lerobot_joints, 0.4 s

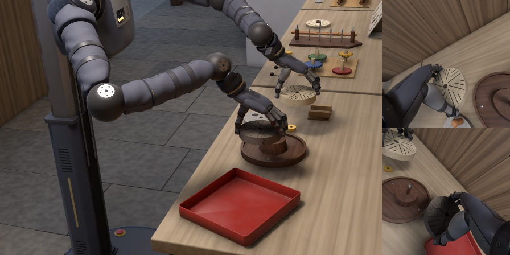R joints 43 47 -52 104 38 -66 40, 574 -220 141, 0 0 -100, 99 15 0, 96, tips 15 -9 123, 22 115 118, 4 114 120, -12 111 120, -28 108 100. L joints 72 16 -89 76 37 -74 82, 650 47 140, 0 0 -100, -97 -22 0, 96, tips 15 8 124, 21 -116 118, 4 -115 120, -13 -110 120, -28 -107 101. Torso joints 831. Camera 788 -1635 859, -25 86 -44, 97 24 -6
{"right_j1.pos": 42.5, "right_j2.pos": 46.9, "right_j3.pos": -52.5, "right_j4.pos": 103.6, "right_j5.pos": 37.6, "right_j6.pos": -66.4, "right_j7.pos": 39.8, "right_grip.pos": 100, "right_thumb_x.pos": 14.5, "right_thumb_y.pos": -9.1, "right_thumb_z.pos": 122.9, "right_index_x.pos": 22.1, "right_index_y.pos": 114.8, "right_index_z.pos": 118.5, "right_middle_x.pos": 4.0, "right_middle_y.pos": 114.3, "right_middle_z.pos": 119.8, "right_ring_x.pos": -12.4, "right_ring_y.pos": 111.0, "right_ring_z.pos": 119.5, "right_little_x.pos": -28.3, "right_little_y.pos": 108.3, "right_little_z.pos": 99.7, "left_j1.pos": 72.1, "left_j2.pos": 15.8, "left_j3.pos": -88.8, "left_j4.pos": 75.8, "left_j5.pos": 37.1, "left_j6.pos": -74.4, "left_j7.pos": 81.5, "left_grip.pos": 100, "left_thumb_x.pos": 15.2, "left_thumb_y.pos": 7.8, "left_thumb_z.pos": 123.7, "left_index_x.pos": 21.3, "left_index_y.pos": -116.4, "left_index_z.pos": 117.6, "left_middle_x.pos": 4.0, "left_middle_y.pos": -115.3, "left_middle_z.pos": 120.1, "left_ring_x.pos": -12.8, "left_ring_y.pos": -110.4, "left_ring_z.pos": 119.8, "left_little_x.pos": -28.1, "left_little_y.pos": -106.8, "left_little_z.pos": 100.6, "t1.pos": 831.3}

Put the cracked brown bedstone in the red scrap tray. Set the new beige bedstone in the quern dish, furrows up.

{"right_j1.pos": 38.6, "right_j2.pos": 59.7, "right_j3.pos": -49.7, "right_j4.pos": 102.5, "right_j5.pos": 47.4, "right_j6.pos": -56.0, "right_j7.pos": 31.7, "right_grip.pos": 97, "right_thumb_x.pos": 16.5, "right_thumb_y.pos": 32.9, "right_thumb_z.pos": 122.9, "right_index_x.pos": 20.1, "right_index_y.pos": 85.4, "right_index_z.pos": 125.2, "right_middle_x.pos": 4.2, "right_middle_y.pos": 100.3, "right_middle_z.pos": 122.0, "right_ring_x.pos": -12.4, "right_ring_y.pos": 111.4, "right_ring_z.pos": 119.1, "right_little_x.pos": -28.3, "right_little_y.pos": 108.7, "right_little_z.pos": 99.3, "left_j1.pos": 70.8, "left_j2.pos": 3.2, "left_j3.pos": -89.0, "left_j4.pos": 72.0, "left_j5.pos": 34.6, "left_j6.pos": -85.3, "left_j7.pos": 93.2, "left_grip.pos": 97, "left_thumb_x.pos": 15.4, "left_thumb_y.pos": -42.8, "left_thumb_z.pos": 121.8, "left_index_x.pos": 19.7, "left_index_y.pos": -86.0, "left_index_z.pos": 124.6, "left_middle_x.pos": 4.7, "left_middle_y.pos": -96.5, "left_middle_z.pos": 123.0, "left_ring_x.pos": -11.7, "left_ring_y.pos": -104.6, "left_ring_z.pos": 121.7, "left_little_x.pos": -28.4, "left_little_y.pos": -108.4, "left_little_z.pos": 99.4, "t1.pos": 830.9}
